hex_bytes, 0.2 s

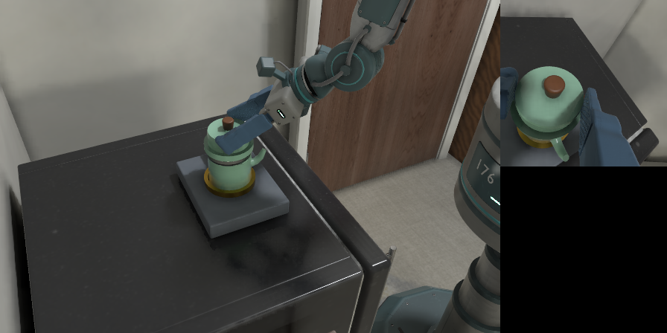R -26 476 715, -75 60 29, 29 -10 95, 74. Base. Camera 635, 0 64 77, 100 0 0

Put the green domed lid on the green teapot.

7E580081A80080080049F800800800
